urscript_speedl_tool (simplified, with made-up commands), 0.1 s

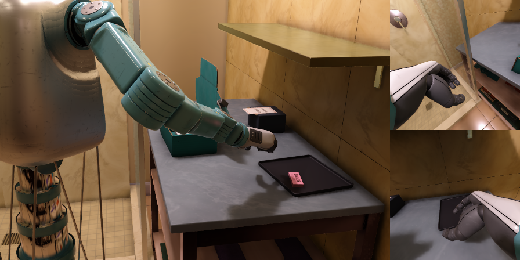R 192 442 1067, 12 66 74, 99 -1 -16, 32, tips 15 14 124, 15 79 126, 6 44 74. L -360 404 1374, 36 93 -4, 2 -5 -100, 26, tips 15 -26 124, 21 -67 125, 4 -67 125. Base. Camera 526, 0 34 94, 100 -1 0

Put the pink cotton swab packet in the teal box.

right: speedl(in_tool([-0.097, 0.200, -0.032, 0.13, -0.04, -0.09]), a=5)
right: rq_move(170)
right: set_thumb([0.000, 0.000, 0.000])
right: set_index([0.000, 0.000, 0.000])
right: set_middle([0.000, 0.000, 0.000])
left: speedl(in_tool([0.000, 0.000, 0.000, 0.00, 0.00, 0.00]), a=5)
left: rq_move(186)
left: set_thumb([0.000, 0.000, 0.000])
left: set_index([0.000, 0.000, 0.000])
left: set_middle([0.000, 0.000, 0.000])
set_base([0.000, 0.000, 0.00])
